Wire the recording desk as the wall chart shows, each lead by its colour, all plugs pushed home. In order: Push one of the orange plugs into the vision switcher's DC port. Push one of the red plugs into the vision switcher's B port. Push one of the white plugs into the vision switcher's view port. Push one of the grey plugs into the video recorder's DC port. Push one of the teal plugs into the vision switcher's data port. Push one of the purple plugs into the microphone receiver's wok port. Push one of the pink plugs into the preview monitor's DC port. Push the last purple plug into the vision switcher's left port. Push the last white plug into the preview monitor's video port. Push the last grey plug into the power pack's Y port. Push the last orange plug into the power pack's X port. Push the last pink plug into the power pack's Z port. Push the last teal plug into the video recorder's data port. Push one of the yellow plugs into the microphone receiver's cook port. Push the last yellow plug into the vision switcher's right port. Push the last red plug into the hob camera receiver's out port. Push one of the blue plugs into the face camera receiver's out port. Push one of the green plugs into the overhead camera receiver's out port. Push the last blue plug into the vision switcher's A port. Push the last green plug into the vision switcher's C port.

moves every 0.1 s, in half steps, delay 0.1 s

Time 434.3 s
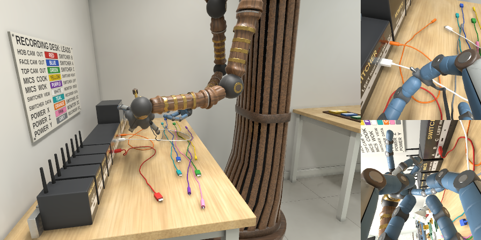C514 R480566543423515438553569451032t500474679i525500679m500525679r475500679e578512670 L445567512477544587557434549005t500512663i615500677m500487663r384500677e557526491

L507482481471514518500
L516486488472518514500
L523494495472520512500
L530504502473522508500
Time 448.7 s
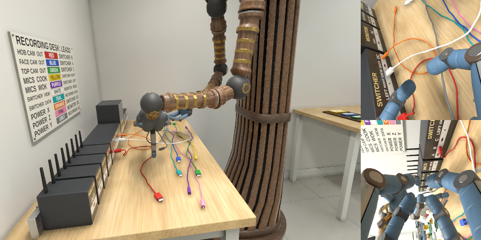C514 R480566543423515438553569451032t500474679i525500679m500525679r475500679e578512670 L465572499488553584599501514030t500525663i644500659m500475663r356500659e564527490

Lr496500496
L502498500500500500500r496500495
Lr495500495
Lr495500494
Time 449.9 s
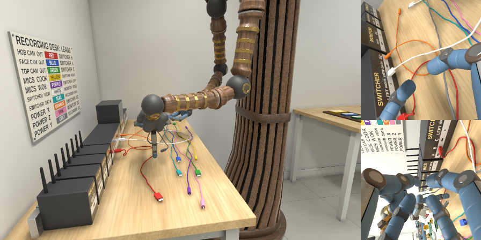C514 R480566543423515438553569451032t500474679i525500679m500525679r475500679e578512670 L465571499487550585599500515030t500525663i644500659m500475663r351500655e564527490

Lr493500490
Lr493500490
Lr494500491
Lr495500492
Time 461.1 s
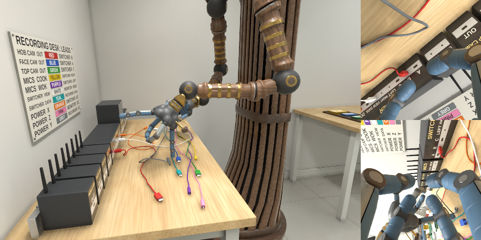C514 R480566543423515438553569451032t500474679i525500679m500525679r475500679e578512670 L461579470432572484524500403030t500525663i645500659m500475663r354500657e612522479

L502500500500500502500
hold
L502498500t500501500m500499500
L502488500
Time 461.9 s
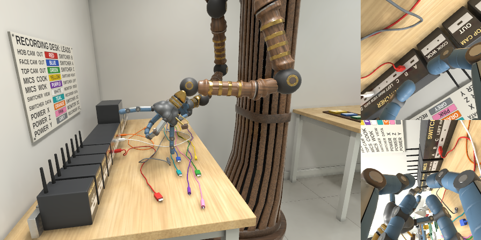C514 R480566543423515438553569451032t500474679i525500679m500525679r475500679e578512670 L461574470432572484525502403032t500526663i645500659m500474663r354500657e613521479

L515498482519478495500
L517508480521476493500
L517510480521474493500
L517508480521474493500
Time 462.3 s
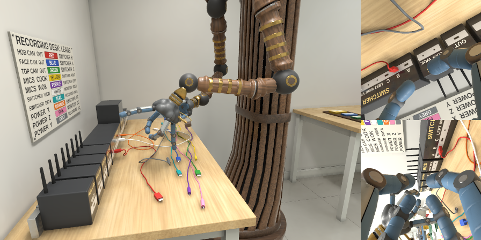C514 R480566543423515438553569451032t500474679i525500679m500525679r475500679e578512670 L465574466439577484543516411033t500526663i645500659m500474663r354500657e612522482

L519506483521474493500
L521506483521474493500
L520506485521474493500
L520506487519476493500
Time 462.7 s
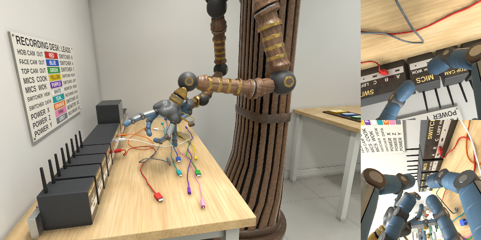C514 R480566543423515438553569451032t500474679i525500679m500525679r475500679e578512670 L468576462445582485559526423033t500526663i645500659m500474663r354500657e610523485

L520504487519476493500
L520504489521474493500
L520504489521474493500
L522502489519474493500
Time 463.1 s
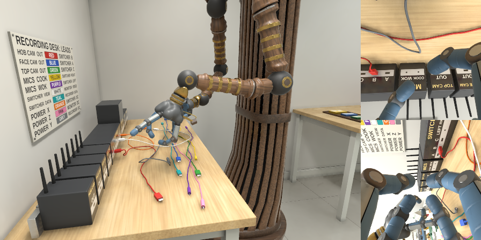C514 R480566543423515438553569451032t500474679i525500679m500525679r475500679e578512670 L472577460451587489573533441033t500526663i645500659m500474663r354500657e609523487

L522502489519474493500
L517500494517480494500
L511500496513486496500
L507500497507492497500
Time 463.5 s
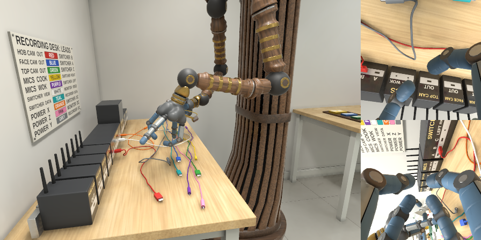C514 R480566543423515438553569451032t500474679i525500679m500525679r475500679e578512670 L476578458457590493584537459033t500526663i645500659m500474663r354500657e607524489

hold
hold
R484494514496508497500t500499500i501500500m500501500r499500500 L503506505503494496500t500499500i501500499m500502500
R464490527491516495500 L505516509507486491500m500501500
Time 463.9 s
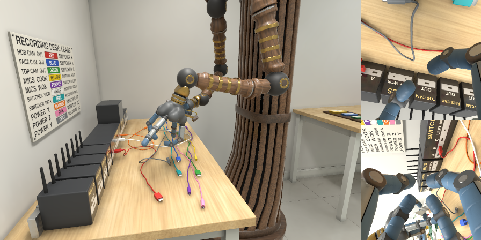C514 R480566543423516439553569450032t500474679i525500679m500525679r475500679e578512670 L477578458458591494585536463033t500526663i645500659m500474663r354500657e606524490

R445486540487524492500 L506524513512480490500t500497499i500501500m500504498r501500501
R438486549485530490500 L504526517512476488500t500496500i502500498m500504500r500500501
R437486557483532489500 L506528517512474486500t500498499i501500499m500503498
R441488560483532489500 L508528517513472484500t500499501i502500498m500501501
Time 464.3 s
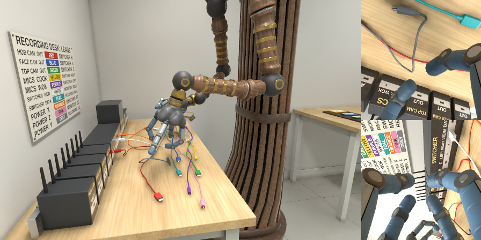C514 R467563553413516453547559434033t500473679i526500679m500526679r474500679e583513666 L478584461467594495593531480025t500522662i643500660m500477662r354500657e602525491

R446490561484532487500 L508526517513472484500t500499500m500502500
R450494563486532488500 L507522519510472485500t500497499i500500499m500505498r503500503
R454496566486532488500e512508475 L508520517508472485500t500499500i503500497m500501500r500499500
R458498566484532487500 L510522518507472483500t500501501i505500496m500499501r499500499
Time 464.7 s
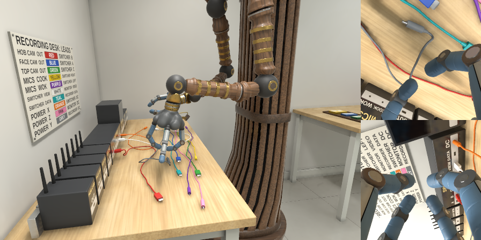C514 R454562568406519472534547418034t500473679i526500679m500526679r474500679e588515660 L480590465479598498598521503020t500521662i641500662m500481661r355500659e596527492

R462502567484532487500 L509520520507472483500i503500497m500497502
R466504568484532487500 L507518519506472485500i505500496
R470506566484530485500 L509516520504472484500
R476506565484530485500 L509514520502474484500i502500498
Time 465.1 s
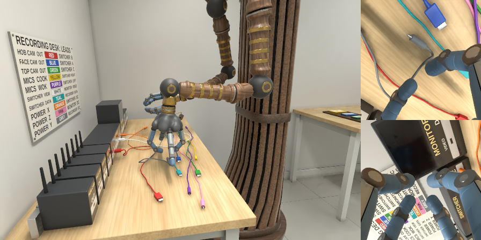C514 R446563583404526491517532407034t500473679i526500679m500526679r474500679e590516655 L482594469491600499596509526024t500522663i645500659m500478663r354500657e590527493

R480510564482530485500 L508510515502480486500
R484512564482530485500 L506506511501486490500
R487512563482528485500 L503502505501492496500
R491514557482528485500
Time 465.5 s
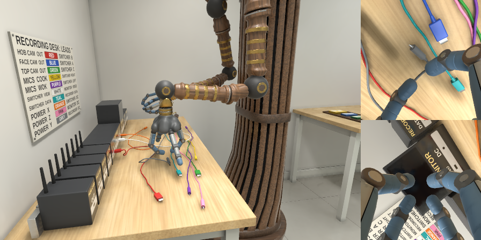C514 R441566598407537508499518402034t500473679i526500679m500526679r474500679e591518651 L483597472500600500592500539024t500522663i646500658m500478663r354500657e585528493

R496516554480528483500e492506487
R500516553480528483500e492506489
R503516549480526483500
R505518547478526483500
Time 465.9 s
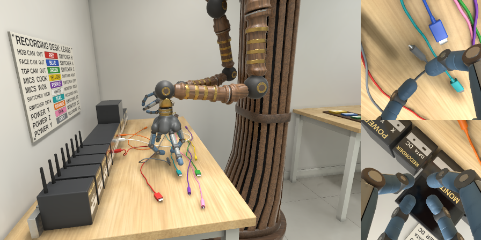C514 R441571610416550519480504402034t500473679i526500679m500526679r474500679e590519648 L483597472500600500592500539024t500522663i646500657m500478663r354500657e585528493

R508518542478524483500
R511516536478524483500 L502498500
R513516532476522482500
R516516527476522482500
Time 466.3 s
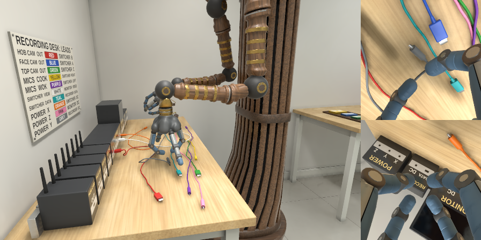C514 R443576620428566524461490409034t500473679i526500679m500526679r474500679e589520644 L483597472500600500592500539024t500522663i646500657m500478663r354500657e585528493

R517512523474520482500
R518510517472518482500
R519508511472518482500
R517506507472518482500
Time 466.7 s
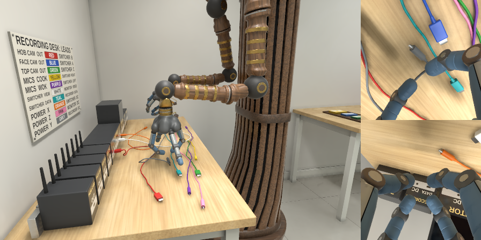C514 R447579624440577519448480417034t500473679i526500679m500526679r474500679e589521642 L483597472500600500592500539024t500522663i646500657m500478663r354500657e585528493

R518502503472516484500
R518498499470514485500
R519492495468512485500
R518488490468510485500
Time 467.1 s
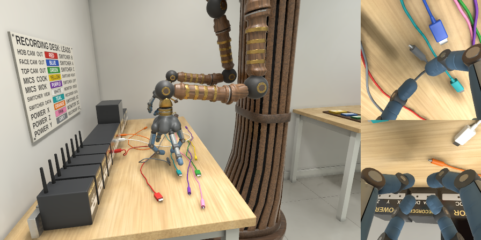C514 R451579623452588505434468432034t500473679i526500679m500526679r474500679e587522638 L483597472500600500592500539024t500522663i646500657m500478663r354500657e585528493

R514488490475506488500
R509490493483504493500
R505494497490502497500
hold
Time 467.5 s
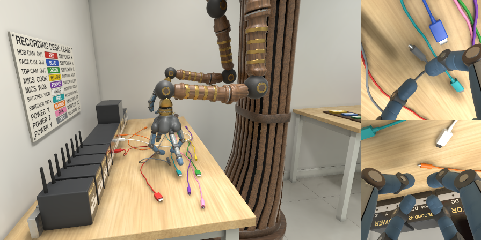C514 R453578621458590494430463439034t500473679i526500679m500526679r474500679e587523637 L483597472500600500592500539024t500522663i646500657m500478663r354500657e585528493

hold
L501512510502502500500
L499526520502504500500
L496538526500506500500
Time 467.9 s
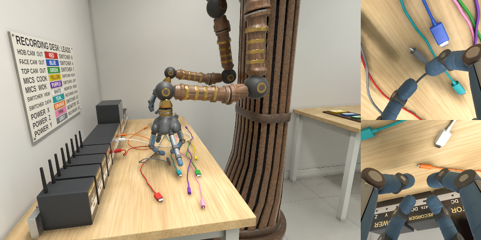C514 R453578621458590494430463439034t500473679i526500679m500526679r474500679e586523637 L483599474500600500593500538024t500522663i646500657m500478663r354500657e585528494

L496544526500506500500
L500540516
L501530504500502502500
L502522500
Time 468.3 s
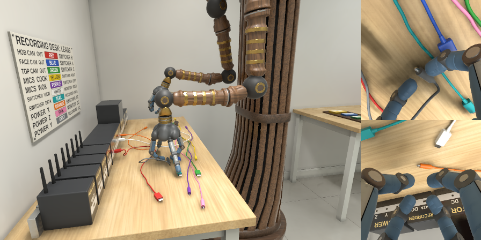C514 R453578621458590494430463439034t500473679i526500679m500526679r474500679e586523637 L482608478501600500594499535024t500522663i646500657m500478663r354500657e584528494

L502516500
L502514498t500498501m500503500
Lt500497502m500505500
Lt500497502m500505500
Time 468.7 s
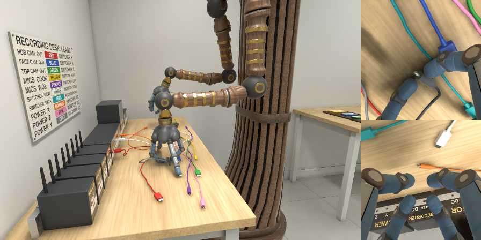C514 R454578621458590494430463439034t500473679i526500679m500526679r474500679e586523637 L482609478501600501594498535020t500519661i646500657m500479663r354500657e584528494

R500498498 L500512498t500497502m500505500
Lt500496501m500505500
Lt500496501m500505500
Lt500496501m500506500
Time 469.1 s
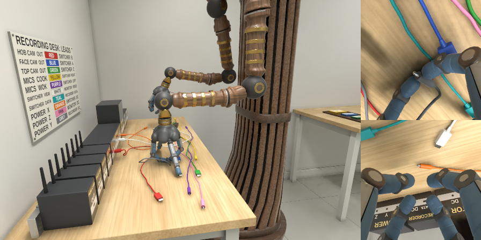C514 R453578621458590494430463439034t500473679i526500679m500526679r474500679e586523637 L482609478502600501594498535010t500515662i646500657m500485664r353500657e583528494

Lt500501500i499500501m500503497r502500501
Lt500500499i494500505m500507494r505500504
Li492500506m500508493r507500506
Lt500499500i492500506r508500506
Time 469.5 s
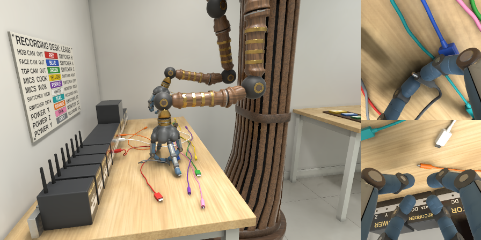C514 R453578621458590494430463439034t500473679i526500679m500526679r474500679e586523637 L482609478502600500594498535008t500513660i643500660m500485664r355500658e583528494

Li492500506
Li492500505r508500506
Li492500505r508500506
Li492500505
